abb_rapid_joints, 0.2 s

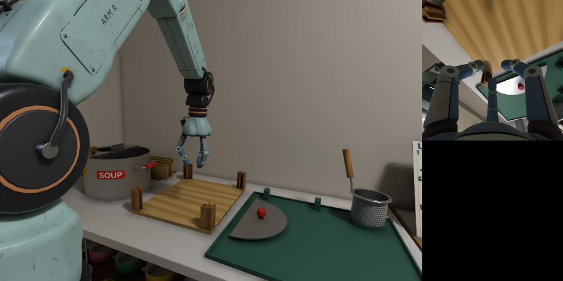R joints -5 28 97 2 49 64, 510 52 1000, 0 4 -100, 48 -88 -3, 38, tips 0 -27 147, 23 13 147, -23 13 147. Torso joints 305. Base. Camera -135 -281 1200, 90 39 -17, 40 -92 3
MoveAbsJ [-4.7,27.6,96.8,2.3,49.5,64.5], vmax, fine, tool0;
g_MoveTo 37.6;
Set_thumb [0.0,-27.1,146.7];
Set_index [23.0,13.0,146.9];
Set_middle [-23.4,13.3,146.5];
Set_torso [304.5];
Set_base [0.0,0.0,0.0];

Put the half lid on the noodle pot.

MoveAbsJ [1.8,29.6,96.4,1.8,48.0,58.8], vmax, fine, tool0;
g_MoveTo 37.4;
Set_index [23.4,13.1,147.0];
Set_middle [-23.0,13.4,146.6];
